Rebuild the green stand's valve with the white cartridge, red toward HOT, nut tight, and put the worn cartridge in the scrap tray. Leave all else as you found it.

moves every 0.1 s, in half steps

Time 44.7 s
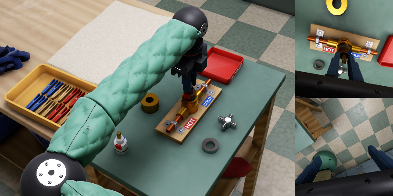C547 R633665522500600500580500560110e729622438 L515709452500600500557500582009e447658344

hold
hold
hold
L499484497
L499458497
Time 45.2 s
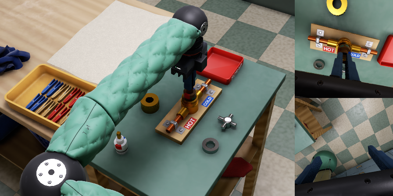C547 R633665522500600500580500560110e729622438 L515708452500600500557500582008e447658344

L506434505
L514424521e532468530
L528442542e546472551
L545472569e559490576
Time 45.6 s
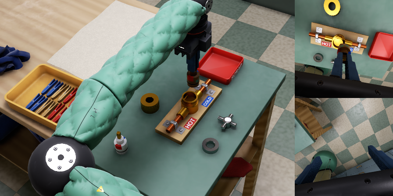C547 R633665522500600500580500560110e729622438 L519695458500600500557500582008e452651348

L557502589e571508596
L560516597e579516600
L559520594e580522596
L561520595e588522596
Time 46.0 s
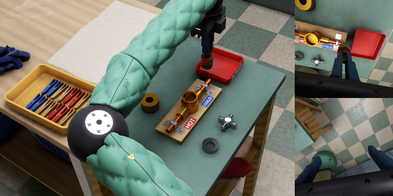C547 R633665522500600500580500560110e728622438 L531699479500600499557501582008e466652367

L560524592e590524590
L555528585e588530582
L542536570e575536569
L524542540e547534545
